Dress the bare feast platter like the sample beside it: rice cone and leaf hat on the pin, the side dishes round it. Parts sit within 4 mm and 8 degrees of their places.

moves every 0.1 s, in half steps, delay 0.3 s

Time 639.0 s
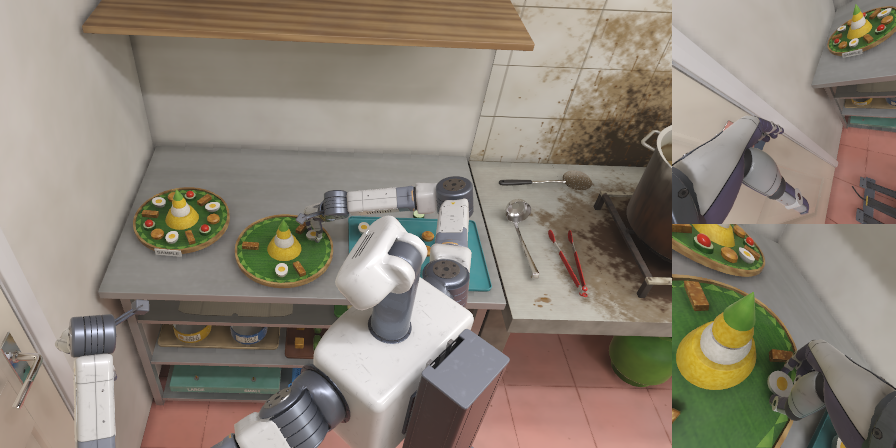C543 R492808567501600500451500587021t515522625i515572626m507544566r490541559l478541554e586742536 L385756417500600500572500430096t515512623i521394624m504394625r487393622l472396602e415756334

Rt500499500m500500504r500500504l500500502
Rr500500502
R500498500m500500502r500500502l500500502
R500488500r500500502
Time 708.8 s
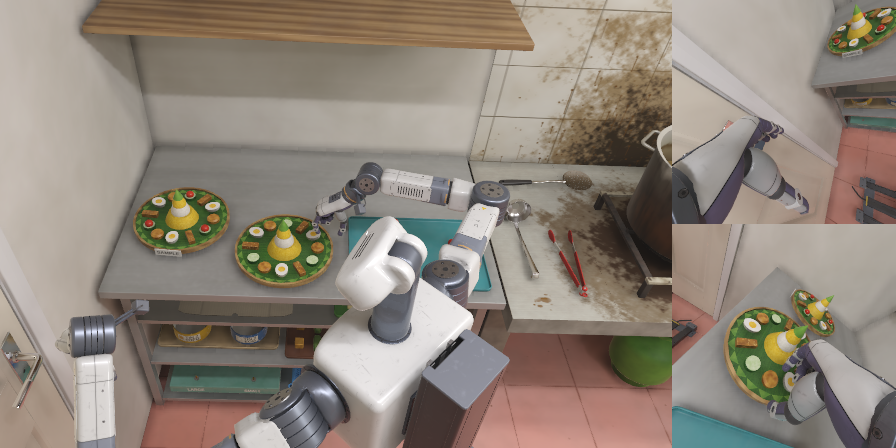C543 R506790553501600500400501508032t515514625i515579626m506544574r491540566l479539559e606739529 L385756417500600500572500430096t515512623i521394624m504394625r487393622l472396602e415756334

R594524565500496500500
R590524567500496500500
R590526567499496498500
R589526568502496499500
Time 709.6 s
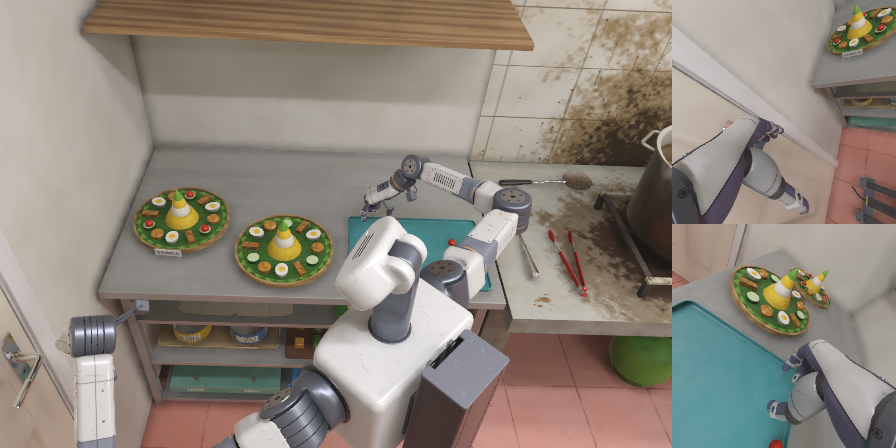C543 R542799578500600500400500502032t515514625i515579626m506544574r491540566l479539559e619738521 L385756417500600500572500430096t515512623i521394624m504394625r487393622l472396602e415756334

R542510533
R520504517
R509502506
hold
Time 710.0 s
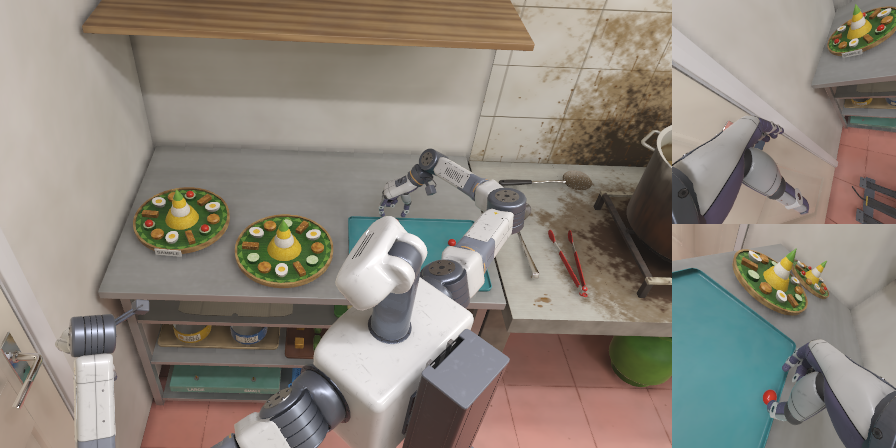C543 R556804590500600499400500500032t515514625i515579626m506544574r491540566l479539559e616739522 L385756417500600500572500430096t515512623i521394624m504394625r487393622l472396602e415756334

hold
R501518502502498499500t500505500i500495500
R501534502
R501542502t500505500i500494500
R501536502t500501500i500498500
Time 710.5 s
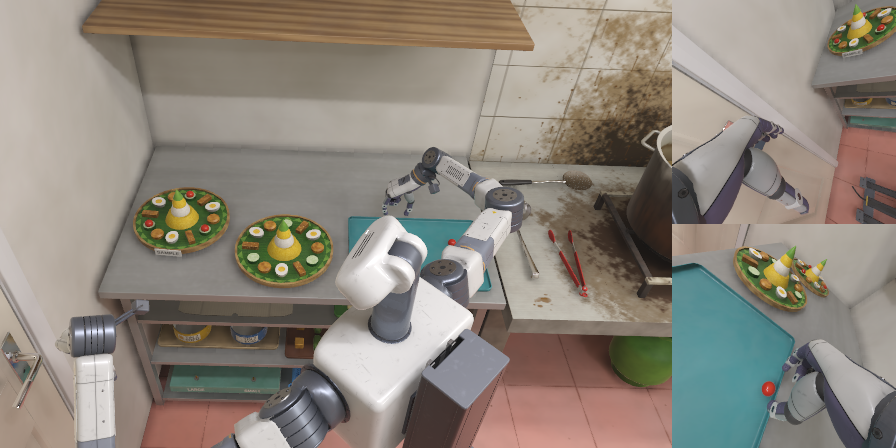C543 R558804591500600500400500499032t515514625i515579626m506544574r491540566l479539559e615739523 L385756417500600500572500430096t515512623i521394624m504394625r487393622l472396602e415756334

R500526500t500505499i501493499m500500499r500501499l500500499
R502518499t500502500i500499500m499500500r499500500l500499500
Rt500504499i500495499m500500499r500500499l500500499
R500504500t500500501i500502500m500500501r500500501l500500501
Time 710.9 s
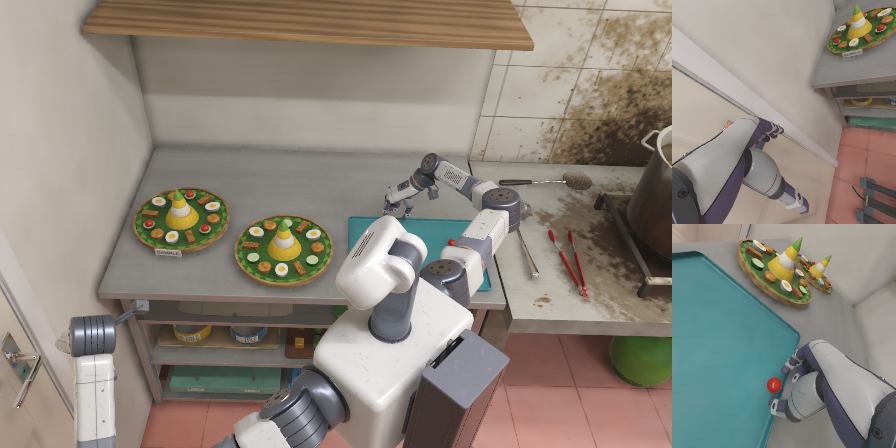C543 R558811592501600500400501498025t515519625i515574626m506544574r491540566l479539559e614741524 L385756417500600500572500430096t515512623i521394624m504394625r487393622l472396602e415756334

hold
Rt500499500i500503500
hold
Rt500506500i499497501
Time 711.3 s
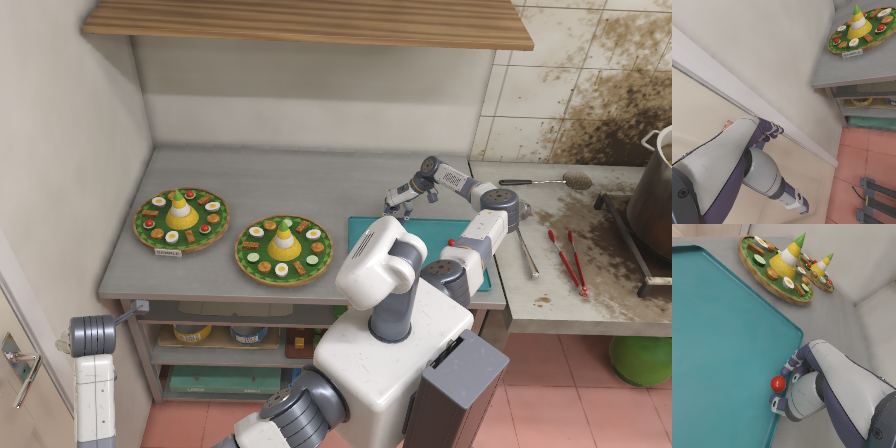C543 R558813591501600500400501498020t515522625i516571625m506544574r490540566l478539560e613741524 L385756417500600500572500430096t515512623i521394624m504394625r487393622l472396602e415756334

R500500500t500505500
Ri500496500
Rt500505500i500493500
Ri501492500
Rt500504500i500494500
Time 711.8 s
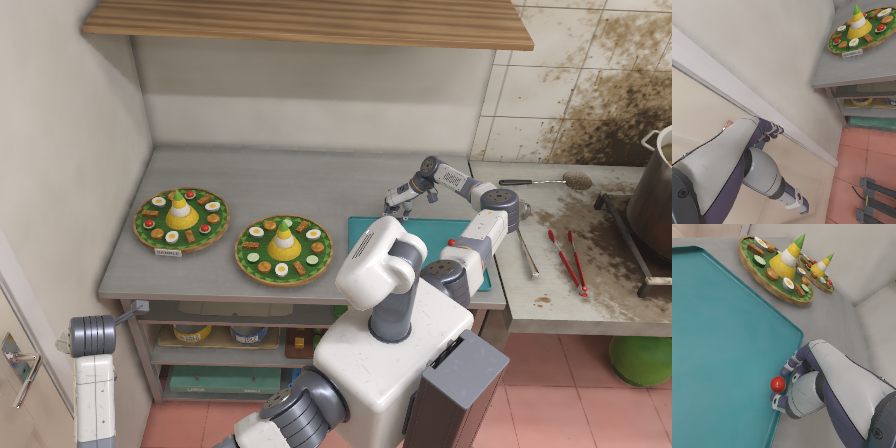C543 R558812591501600500400501498016t515526624i515570626m506544575r490540567l478539560e613741524 L385756417500600500572500430096t515512623i521394624m504394625r487393622l472396602e415756334

Rt500502500i500497499
Rt500504499i500494498m500500499r500500498l501500499
Rm500500497r500500497l501500498
Rt500505499i501494499l501500497
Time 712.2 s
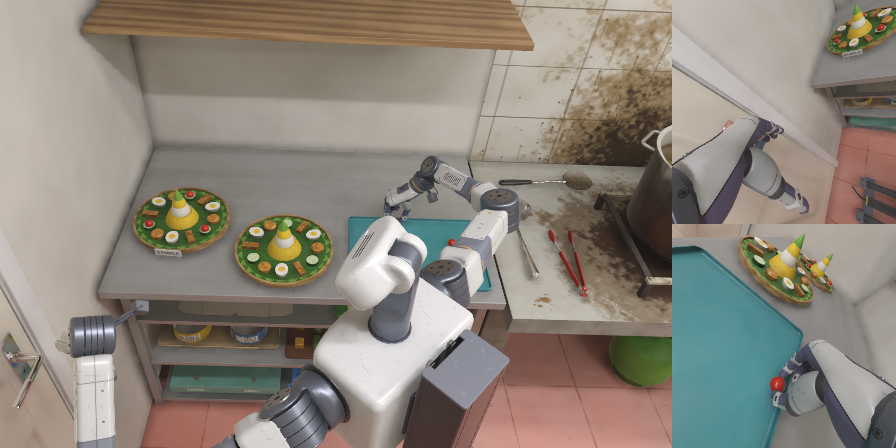C543 R558812591501600500400501498011t515529625i515565626m506544575r490540567l478539560e613741524 L385756417500600500572500430096t515512623i521394624m504394625r487393622l472396602e415756334

R500492500t500504499m500500497r500500497
R499478498498500501500
R482464486498502501500m500500498r500501498l500501499
R456454468498504501500
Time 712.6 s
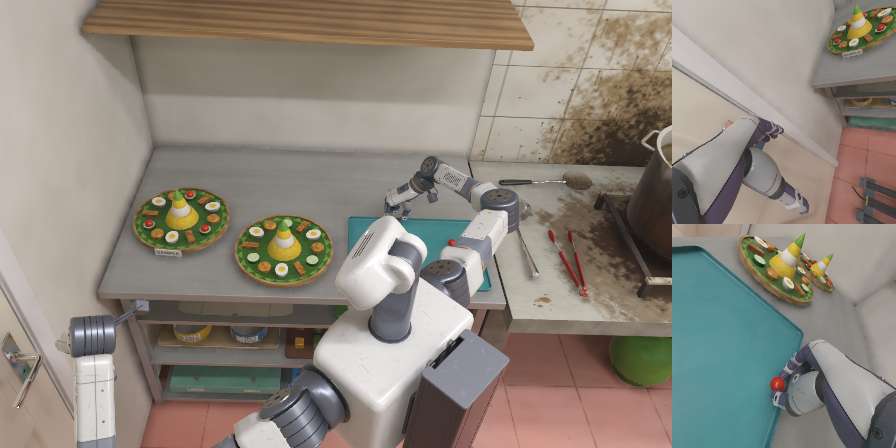C543 R558813591501600500400501498010t515529625i515564626m506544572r490540564l479539558e613741524 L385756417500600500572500430096t515512623i521394624m504394625r487393622l472396602e415756334

R428454457500508500500
R409460458500510500500
R396470465500512500500
R388478474498512501500
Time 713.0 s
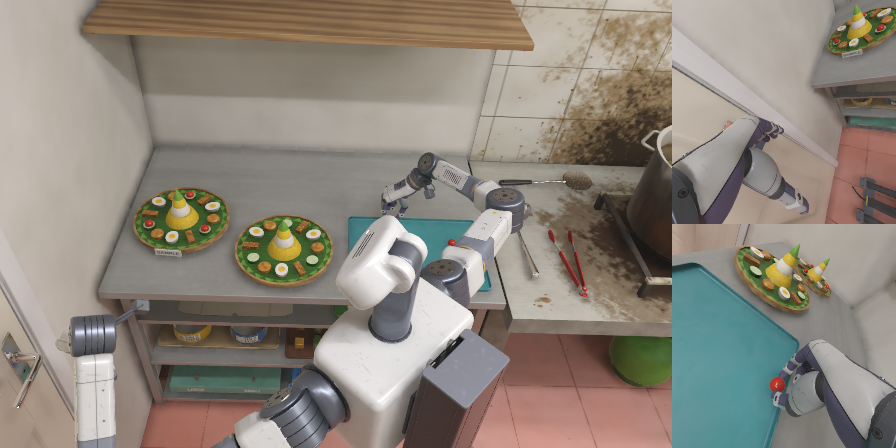C543 R553806587500600499400500500010t515529625i515563626m506544570r490541562l479540556e616739523 L385756417500600500572500430096t515512623i521394624m504394625r487393622l472396602e415756334

R386484481498512501500
R385488486500512500500e450502533
R386490491500512500500
R385492494501512502500
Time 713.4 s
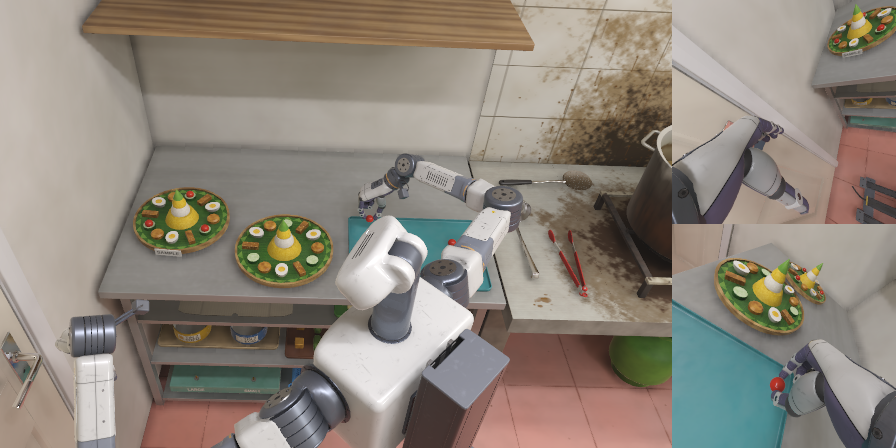C543 R533800581500600499400500508010t515529625i515563626m506544570r490541562l479540556e614739524 L385756417500600500572500430096t515512623i521394624m504394625r487393622l472396602e415756334

R385496496500514500500
R384498499500514500500
R384500502500512500500
R386504505501512502500
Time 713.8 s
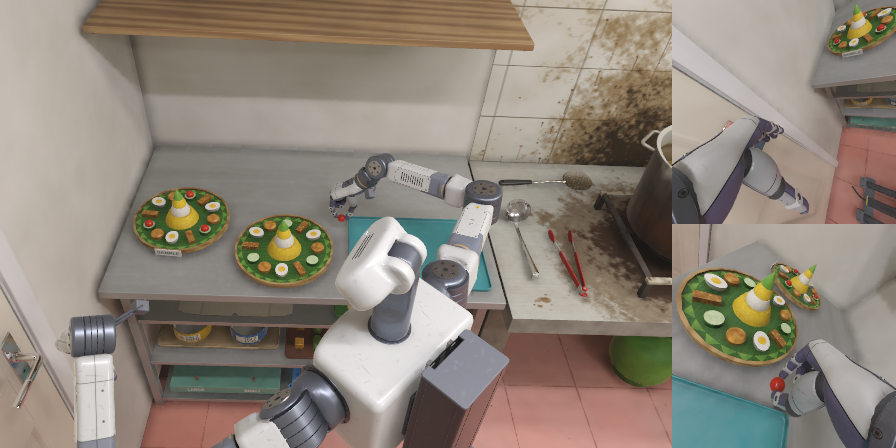C543 R511798579500600499401500516010t515529625i515563626m506544570r490541562l479540556e603740530 L385756417500600500572500430096t515512623i521394624m504394625r487393622l472396602e415756334

R388506507501512502500
R390508507501514502500
R408510507500512500500
R434510505502510499500
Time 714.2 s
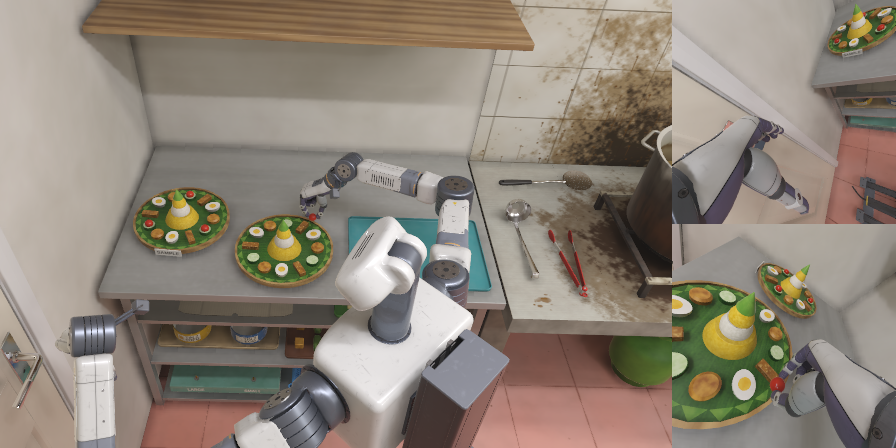C543 R488799579500600499403500525010t515529625i515563626m506544570r490541562l479540556e586741536 L385756417500600500572500430096t515512623i521394624m504394625r487393622l472396602e415756334

R462508503502506499500
R483502500501504502500
hold
R500500500
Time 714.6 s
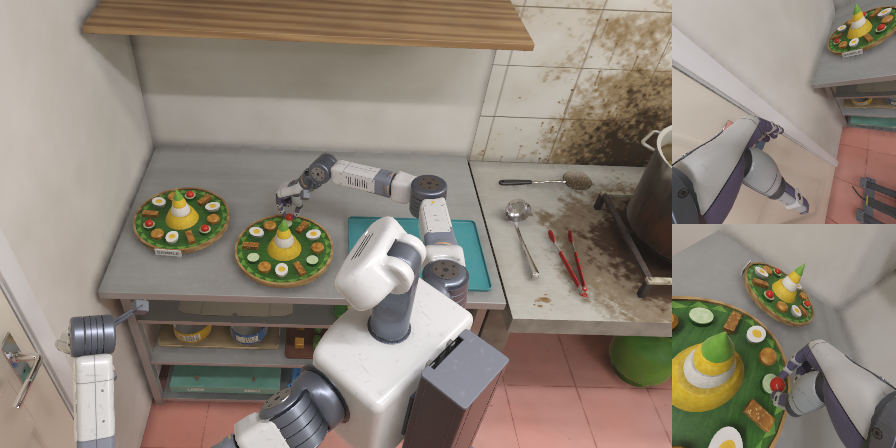C543 R472800580501600499405501532010t515529625i515563626m506544570r490541562l479540556e569743538 L384756417500600500572500430096t515512623i521394624m504394625r487393622l472396602e415756334

hold
hold
R501510502502500499500e496498501
R501522502e497498500
R501526502e497504500
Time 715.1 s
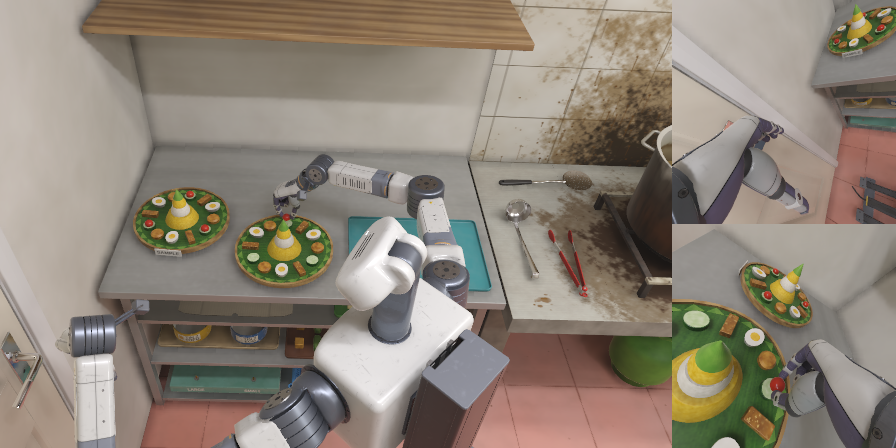C543 R471801580500600499406500533010t515529625i515563626m506544570r490541562l479540556e567743538 L385756417500600500572500430096t515512623i521394624m504394625r487393622l472396602e415756334

R500524500
R498516501
R500512500
R500506500
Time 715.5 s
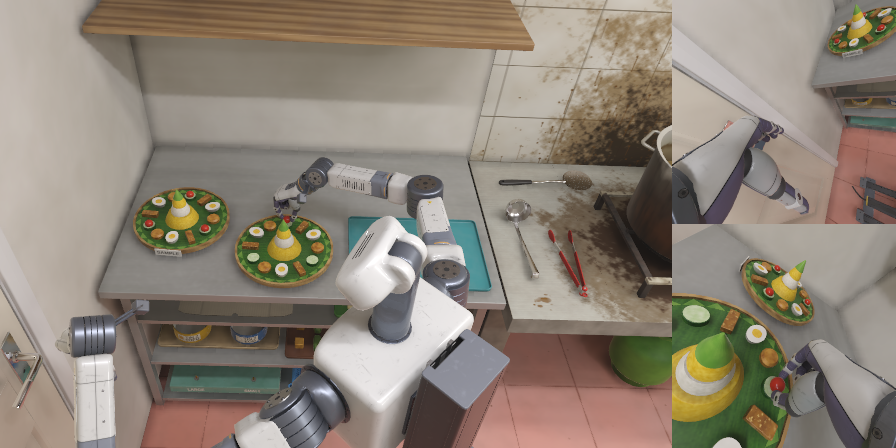C543 R471804581500600500406500533010t515529625i515563626m506544570r490541562l479540556e566743538 L385756417500600500572500430096t515512623i521394624m504394625r487393622l472396602e415756334

hold
hold
Rt501504499i500497499
Rt500501500i500499500
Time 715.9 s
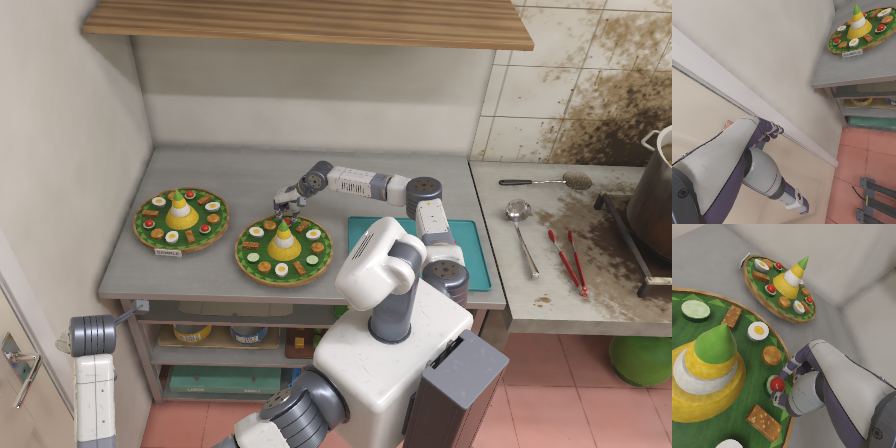C543 R471806581500600500406500533010t515529625i515563626m506544570r490541562l479540556e566745538 L385756417500600500572500430096t515512623i521394624m504394625r487393622l472396602e415756334

Rt500499500i500501500
Rt500497500i500503500
Rt500495500i500505500
Rt500491500i500510500m500500502r500500502l500500501
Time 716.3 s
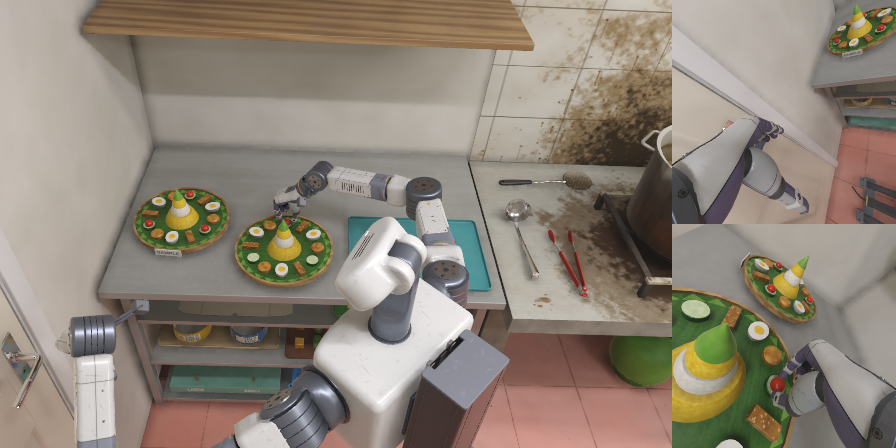C543 R471806581500600500406500533011t515528625i515564626m506544570r490541562l479540556e566745538 L385756417500600500572500430096t515512623i521394624m504394625r487393622l472396602e415756334

Rt500495500i500507500l500500502
Rm500499503r500499503l500499503
Rm500500502r499500502
Ri500499500m500500502
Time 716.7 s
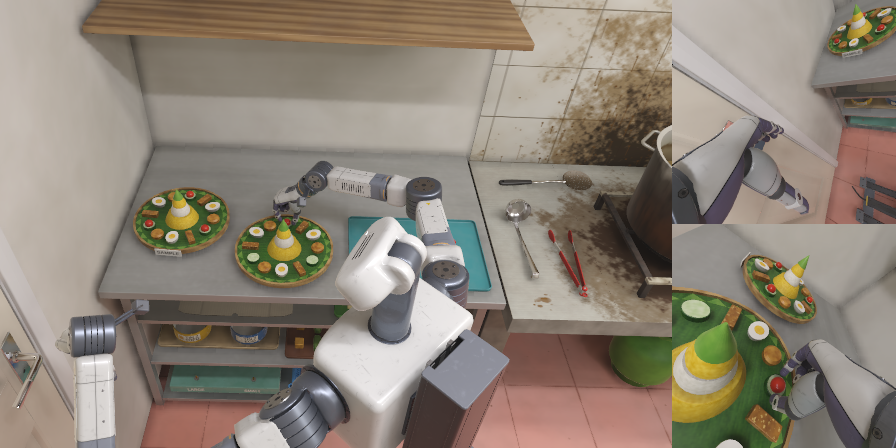C543 R471806581500600500406500533021t515522625i515571626m506544571r491541563l479540557e566745538 L385756417500600500572500430096t515512623i521394624m504394625r487393622l472396602e415756334

R500496500r500500501
R503482500
R510468500
R542462496500502500500
R578466491
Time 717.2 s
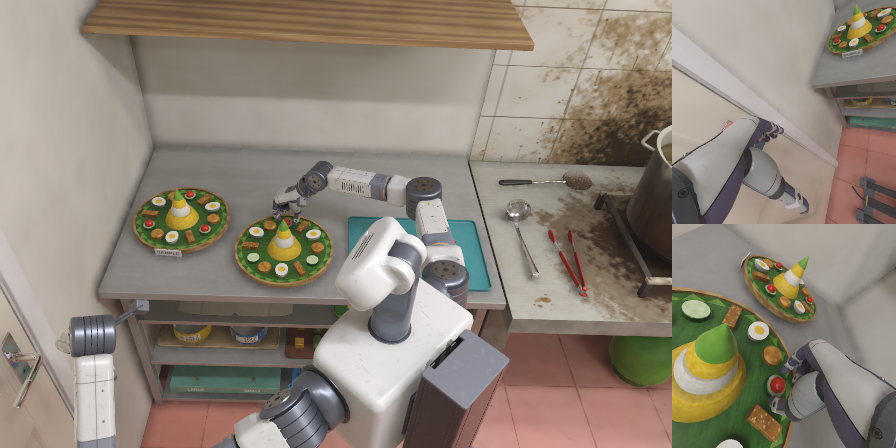C543 R471806581500600500406500533022t515521625i515573626m507544574r490540565l479539559e566745538 L385756417500600500572500430096t515512623i521394624m504394625r487393622l472396602e415756334

R608478491500504500500
R617486490500504500500
R622494489500504500500e608486474
R619498488499504498500e603486468
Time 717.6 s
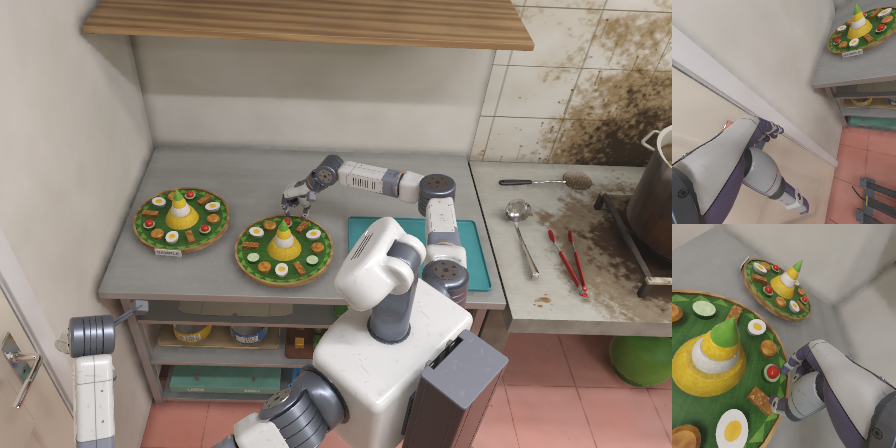C543 R481799580500600500406500534022t515521625i515572626m507544574r490540566l479539559e574742538 L384756417500600500572500430096t515512623i521394624m504394625r487393622l472396602e415756334

R619500488497504500500e598488461
R620500487497504500500
R622500489500504500500
R622504489500504500500
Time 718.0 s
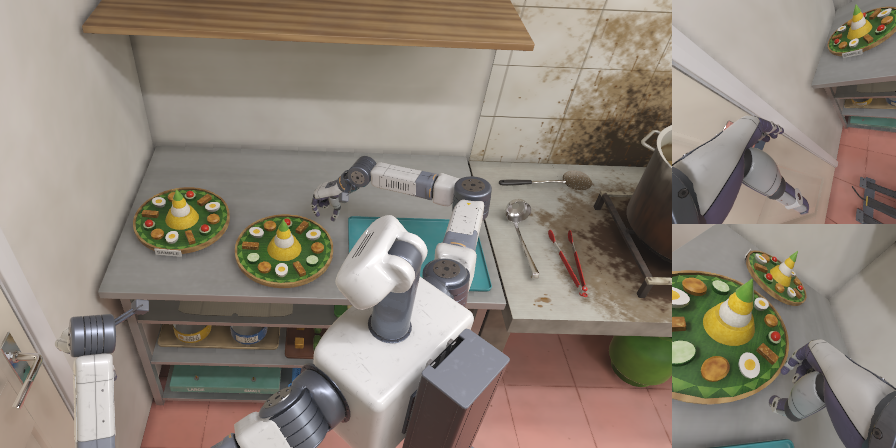C543 R504798578501600500407500537022t515521625i515572626m507544574r490540566l479539559e596739533 L385756417500600500572500430096t515512623i521394624m504394625r487393622l472396602e415756334

R619504488500506500500
R619504488
R619504488499504498500e572486439
R620506490499504498500e565488436
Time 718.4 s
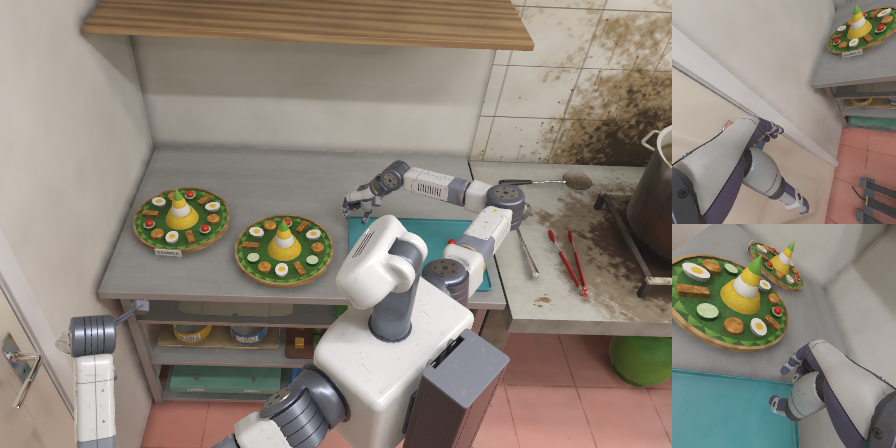C543 R528799576500600500408500539022t515521625i515572626m507544574r490540566l479539559e615737523 L385756417500600500572500430096t515512623i521394624m504394625r487393622l472396602e415756334

R619506488500504500500e561492434
R620508487500504500500
R619508488500504500500
R622510489499506498500
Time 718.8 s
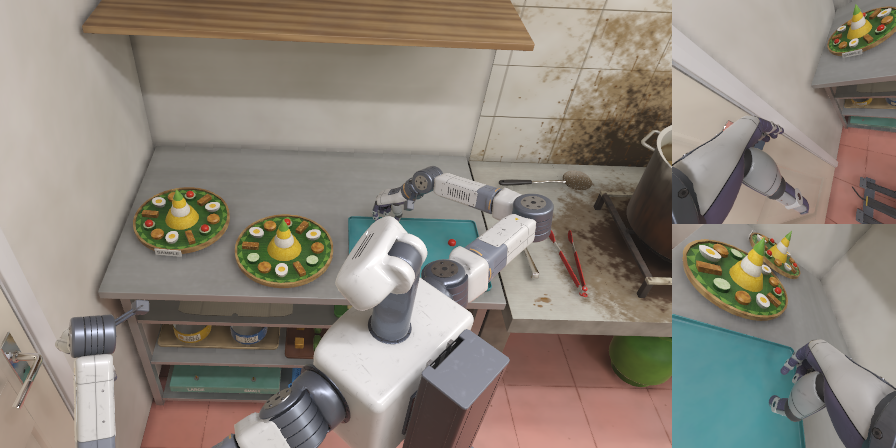C543 R551799574501600500409500542022t515521625i515572626m507544574r490540566l479539559e629734511 L385756417500600500572500430096t515512623i521394624m504394625r487393622l472396602e415756334

R620510490
R619510488498504501500
R616512488498504501500
R610512490500506500500e522512456
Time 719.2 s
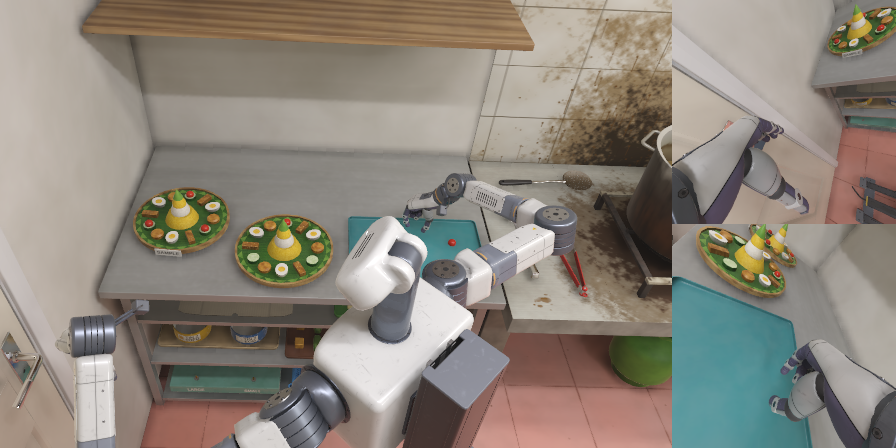C543 R574801571501600500411500545022t515521625i515572626m507544574r490540566l479539559e639732498 L385756417500600500572500430096t515512623i521394624m504394625r487393622l472396602e415756334

R585510494
R558508494499504498500
R530506497
hold
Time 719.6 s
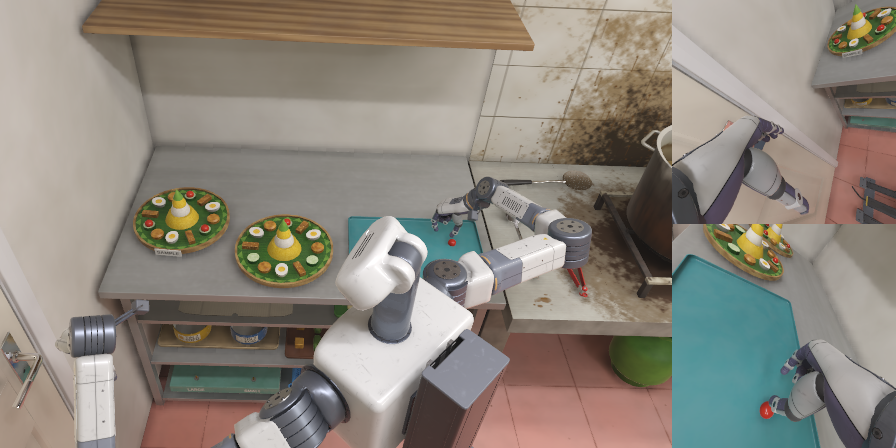C543 R594803570500600500412500548022t515521625i515572626m507544574r490540566l479539559e644733488 L385756417500600500572500430096t515512623i521394624m504394625r487393622l472396602e415756334

hold
hold
hold
hold
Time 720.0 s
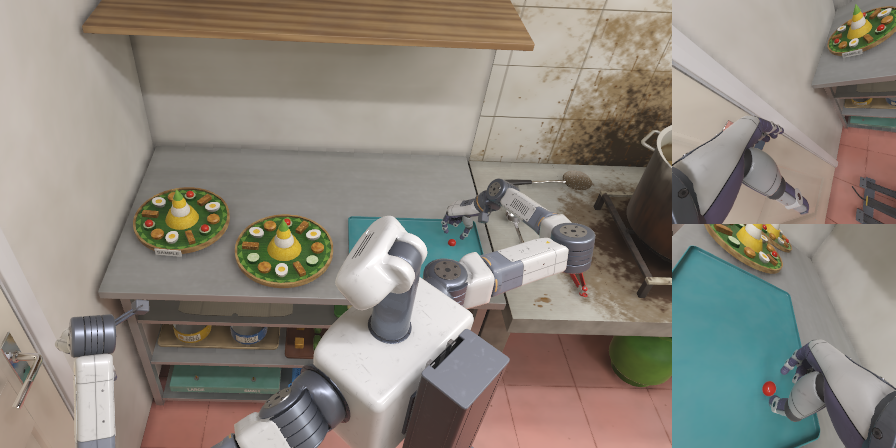C543 R602804569500600499413501549022t515521625i515572626m507544574r490540566l479539559e646734485 L385756417500600500572500430096t515512623i521394624m504394625r487393622l472396602e415756334

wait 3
R502516499
R503534500501500502500
R501540502
R501534502
R500524500
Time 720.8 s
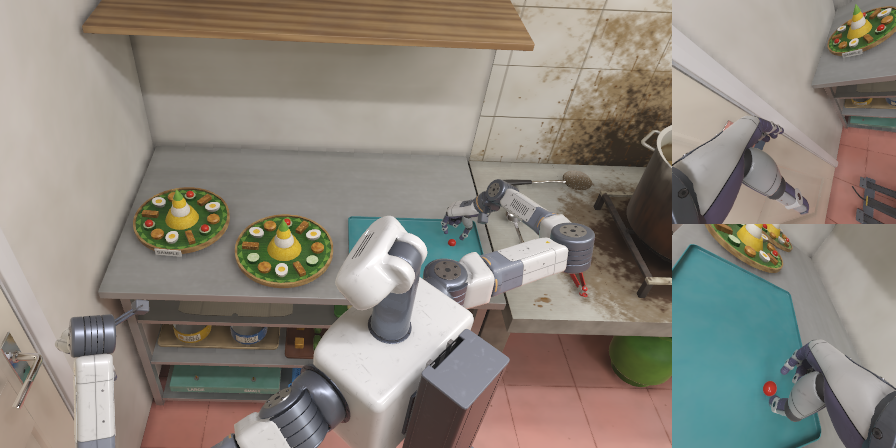C543 R602806569501600499413501549022t515521625i515572626m507544574r490540566l479539559e645734485 L385756417500600500572500430096t515512623i521394624m504394625r487393622l472396602e415756334

R500518500
hold
hold
hold
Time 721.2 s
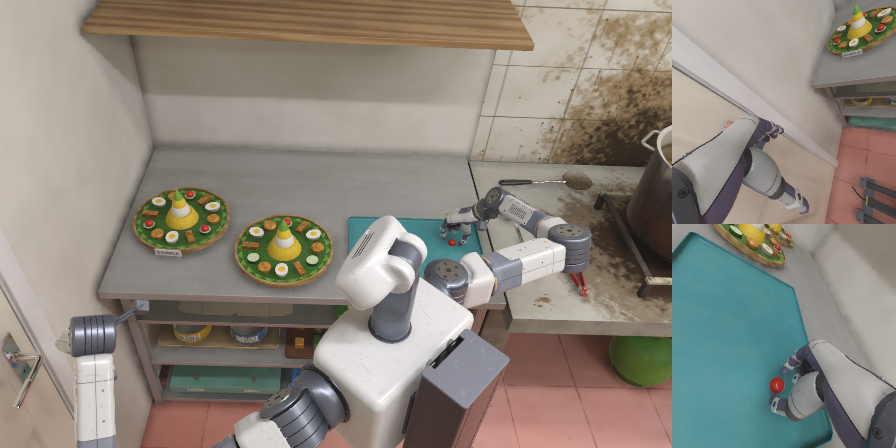C543 R602812569500600500413500549022t515521625i515572626m507544574r490540566l479539559e645735487 L385756417500600500572500430096t515512623i521394624m504394625r487393622l472396602e415756334

hold
Rt500506500i500494500
R500500500
Ri500493500
Rt500505500i500493500
Rt500505500i500493500
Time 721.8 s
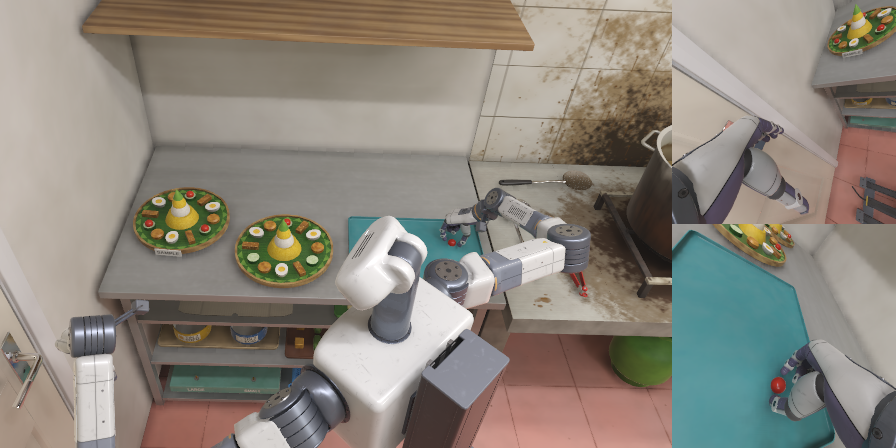C543 R602813569500600500413500549019t515523625i515570626m507544574r490540566l479539559e645736487 L385756417500600500572500430096t515512623i521394624m504394625r487393622l472396602e415756334

R502500499t500505500i501492500
Rt500503499i501494498
Rt500504499i501494498m500500498r500500498l500500498
Rm500500497r500500497
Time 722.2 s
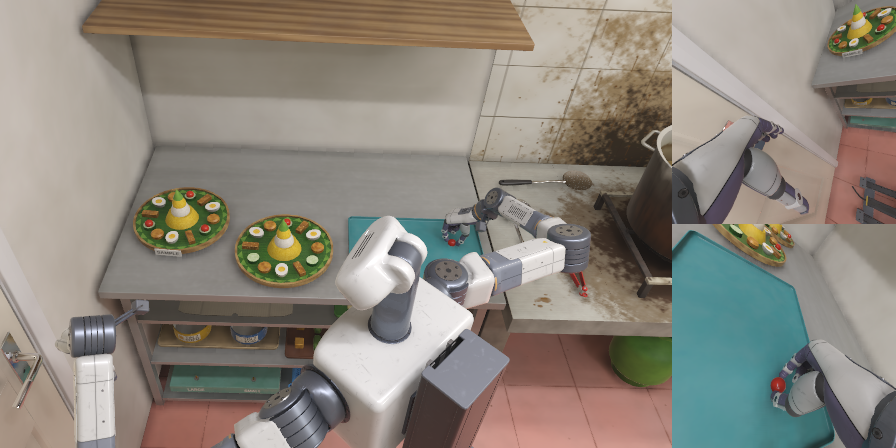C543 R602812569500600500413500549011t515528625i515564627m507544574r490540566l479539559e645736487 L385756417500600500572500430096t515512623i521394624m504394625r487393622l472396602e415756334

R498498501i500496499l500500497
R497484500t501504499m500500497r500501498
R490470500
R464460492499500498500
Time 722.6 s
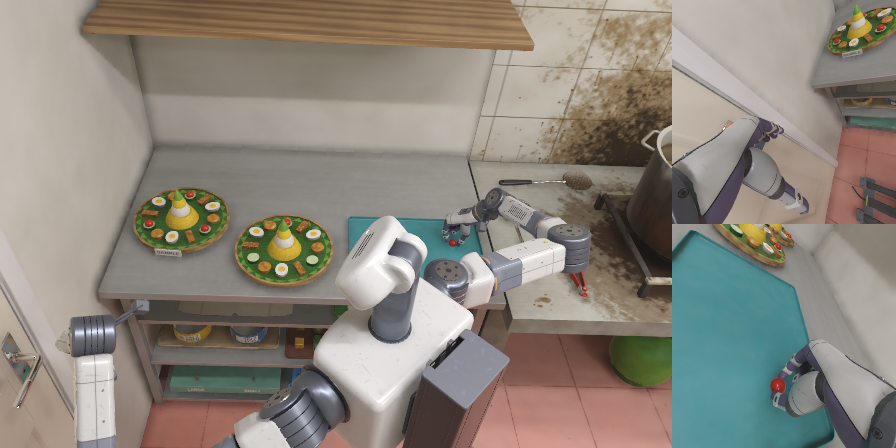C543 R602812569500600500413500549011t515528625i516562626m507544572r490540563l478539558e645736487 L385756417500600500572500430096t515512623i521394624m504394625r487393622l472396602e415756334

R432456483
R405462476
R394470475
R391478474
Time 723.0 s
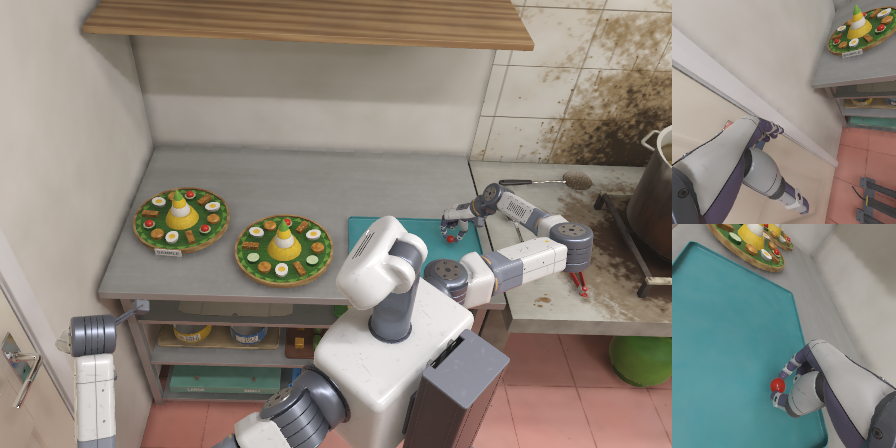C543 R598807568500600500413501549011t515528625i515562626m507544570r490541562l478539556e645734486 L385756417500600500572500430096t515512623i521394624m504394625r487393622l472396602e415756334

R390482473
R388486471
R390488473e480504540
R387490472
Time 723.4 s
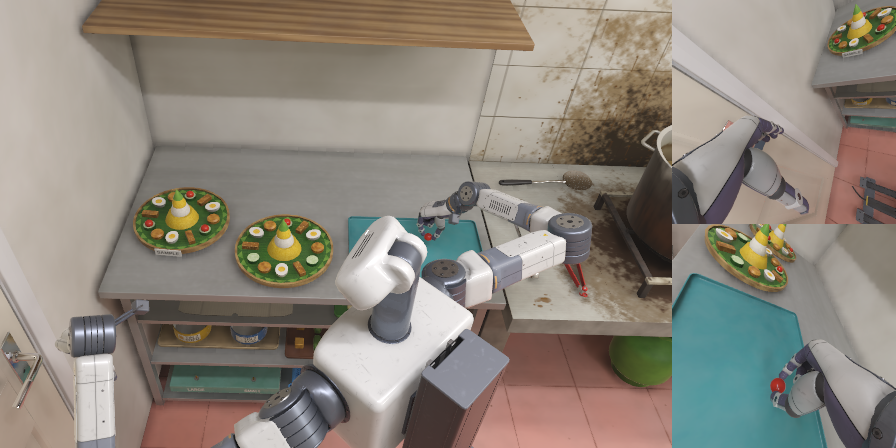C543 R578801563501600500413501549011t515528625i515562626m507544570r490541562l478539556e644729489 L385756417500600500572500430096t515512623i521394624m504394625r487393622l472396602e415756334

R388492474501500502500
R387496472
R390496473
R390496473
